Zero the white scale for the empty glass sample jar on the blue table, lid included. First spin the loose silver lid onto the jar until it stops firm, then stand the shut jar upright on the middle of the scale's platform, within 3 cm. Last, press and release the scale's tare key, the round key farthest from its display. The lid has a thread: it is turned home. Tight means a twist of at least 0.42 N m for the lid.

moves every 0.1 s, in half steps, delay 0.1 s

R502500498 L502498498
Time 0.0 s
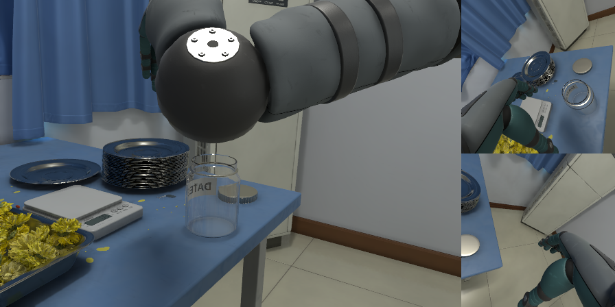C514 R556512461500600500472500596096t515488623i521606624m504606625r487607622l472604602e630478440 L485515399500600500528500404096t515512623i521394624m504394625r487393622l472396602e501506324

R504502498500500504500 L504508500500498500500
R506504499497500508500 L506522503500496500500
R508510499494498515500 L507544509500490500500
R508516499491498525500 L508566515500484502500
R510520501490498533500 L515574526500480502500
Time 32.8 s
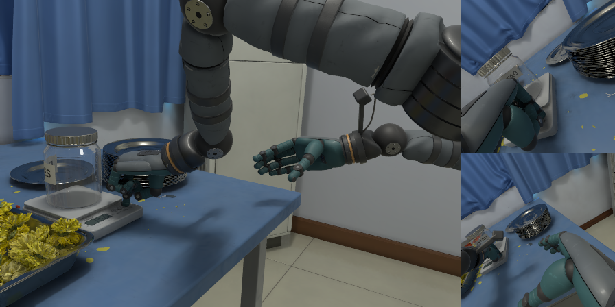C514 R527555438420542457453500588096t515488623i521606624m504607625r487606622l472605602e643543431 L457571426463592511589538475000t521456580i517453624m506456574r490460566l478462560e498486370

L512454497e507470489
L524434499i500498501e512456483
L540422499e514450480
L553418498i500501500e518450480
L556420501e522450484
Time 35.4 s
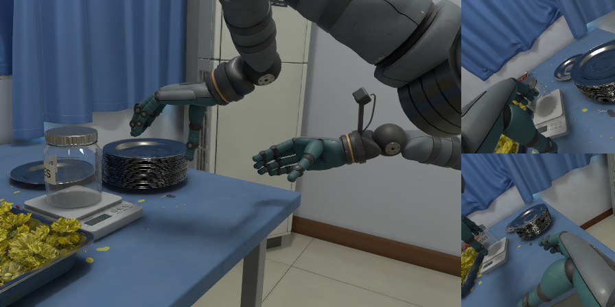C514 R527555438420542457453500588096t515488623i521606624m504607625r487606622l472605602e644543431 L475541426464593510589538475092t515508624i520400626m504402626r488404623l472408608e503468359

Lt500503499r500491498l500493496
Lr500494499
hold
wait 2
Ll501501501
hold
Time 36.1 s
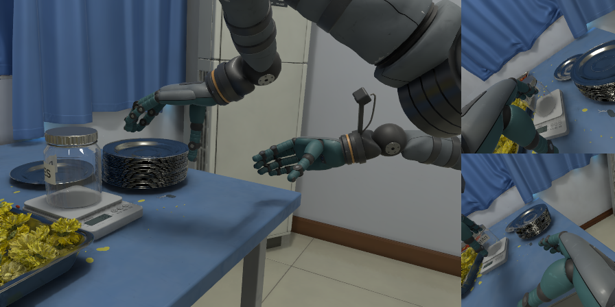C514 R527555438420542457453500588096t515488623i521606624m504607625r487606622l472605602e644543431 L475541426464593510589538475096t515512623i521397625m504394625r488393621l472396602e503468359

Ll501500500
Ll500499500
hold
hold
hold
hold
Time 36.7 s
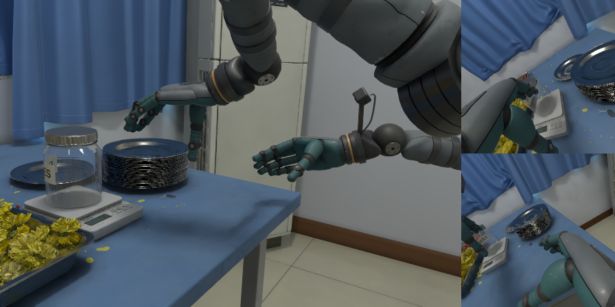C514 R527555438420542457453500588096t515488623i521606624m504607625r487606622l472605602e644543431 L475541426464593510589538475096t515512623i521397625m504394625r488393621l472396602e503468359

hold
hold
hold
hold
hold
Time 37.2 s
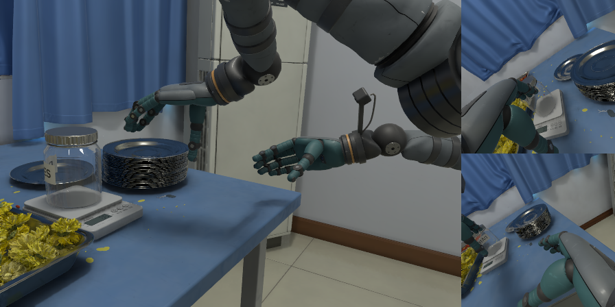C514 R527555438420542457453500588096t515488623i521606624m504607625r487606622l472605602e644543431 L475541426464593510589538475096t515512623i521397625m504394625r488393621l472395602e503468359

hold
hold
hold
hold
hold
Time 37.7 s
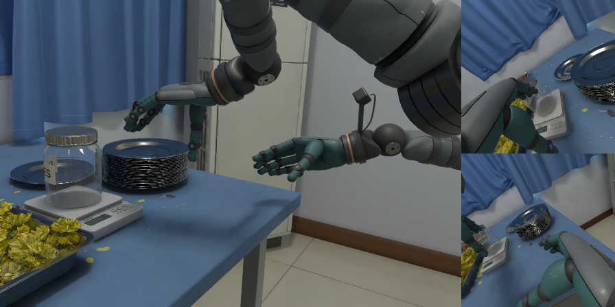C514 R527555438420542457453500588096t515488623i521606624m504607625r487606622l472605602e644543431 L475541426464593510589538475096t515512623i521397625m504394625r488393621l472395602e503468359

hold
hold
hold
hold
hold
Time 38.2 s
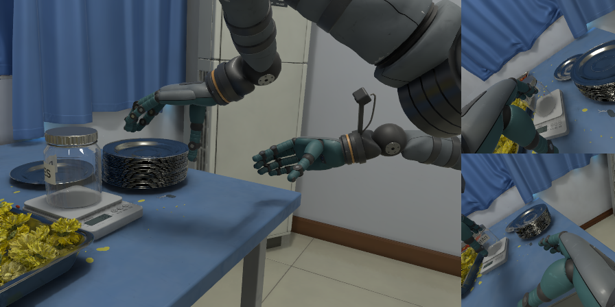C514 R527555438420542457453500588096t515488623i521606624m504607625r487606622l472605602e644543431 L475541426464593510589538475096t515512623i521397625m504394625r488393621l472395602e503468359

hold
hold
hold
hold
hold
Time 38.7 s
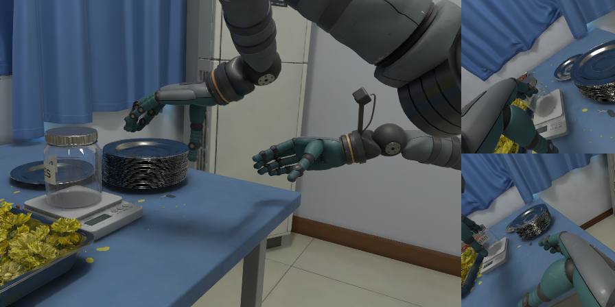C514 R527555438420542457453500588096t515488623i521606624m504607625r487606622l472605602e644543431 L475541426464593510589538475096t515512623i521396625m504394625r488393621l472395602e503468359

hold
hold
hold
hold
hold
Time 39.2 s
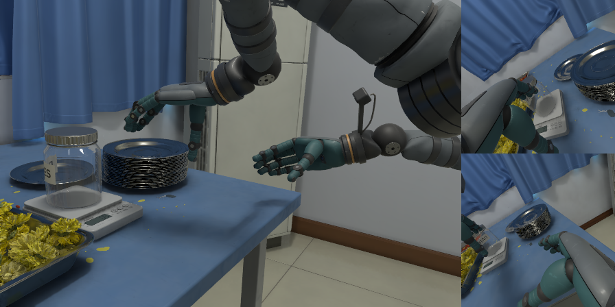C514 R527555438420542457453500588096t515488623i521606624m504607625r487606622l472605602e644543431 L475541426464593510589538475096t515512623i521396625m504394625r488393621l472395602e503468359

hold
hold
hold
hold
hold
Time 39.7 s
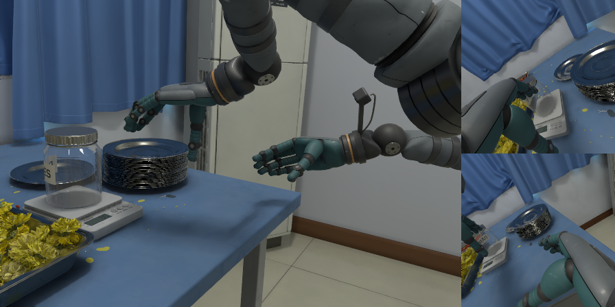C514 R527555438420542457453500588096t515488623i521606624m504607625r487606622l472605602e644543431 L475541426464593510589538475096t515512623i521396625m504394625r488393621l472395602e503468359

done
